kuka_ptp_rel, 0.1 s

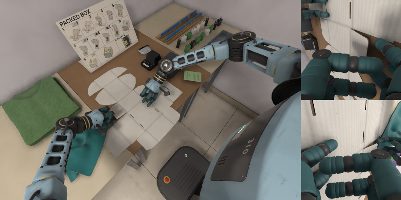R joints 64 39 -92 82 -54 41 103, 488 -28 33, 0 78 -62, 0 62 78, 0, tips 19 -26 131, 19 -21 85, -19 -21 85, -19 -26 131. L joints 74 39 -104 64 -29 54 82, 546 122 47, 0 -79 -61, -1 61 -79, 4, tips 19 42 131, 19 21 84, -19 21 84, -19 24 131. Torso joints 700. Base. Camera 209 186 654, 37 -35 -86, -71 -70 -2

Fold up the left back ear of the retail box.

R: PTP_REL {A1 0.01, A2 -0.04, A3 0.00, A4 -0.06, A5 0.01, A6 0.03, A7 0.00}
R: GRIP(4.8)
L: PTP_REL {A1 -0.04, A2 -0.40, A3 -0.29, A4 -0.23, A5 -0.35, A6 -0.30, A7 0.59}
L: GRIP(0.0)
L: SET_thumb({thumb_x 0.1, thumb_y -4.1, thumb_z -0.7})
